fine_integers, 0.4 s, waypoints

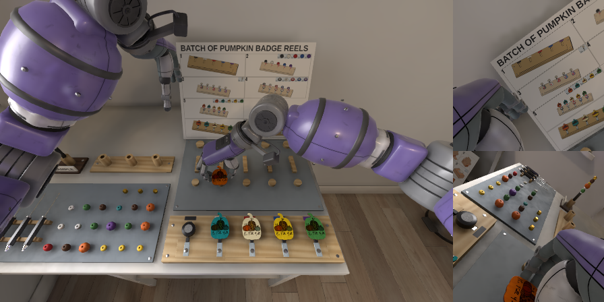R 449 20 48, 0 0 -100, 0 100 0, 39, tips 15 19 124, 23 73 126, 6 72 125, -10 41 60. L 563 125 236, -1 0 -100, -100 0 1, 96, tips 15 12 123, 21 -106 124, 4 -106 125, -13 -107 122. Base. Head 0 50. Camera 177 0 476, 64 0 -77, 0 -100 0
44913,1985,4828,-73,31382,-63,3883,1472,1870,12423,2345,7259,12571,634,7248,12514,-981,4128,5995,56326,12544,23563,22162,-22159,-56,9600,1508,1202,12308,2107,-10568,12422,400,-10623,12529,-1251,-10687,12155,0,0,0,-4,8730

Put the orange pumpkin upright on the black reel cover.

35827,6797,4803,-1,31388,25,2454,1563,2529,12368,2345,6960,12538,588,7196,12501,-979,4133,5992,56371,12558,23593,22216,-22209,12,9600,1508,1202,12308,2107,-10568,12423,400,-10622,12529,-1251,-10689,12155,-30,-3,0,7,8731
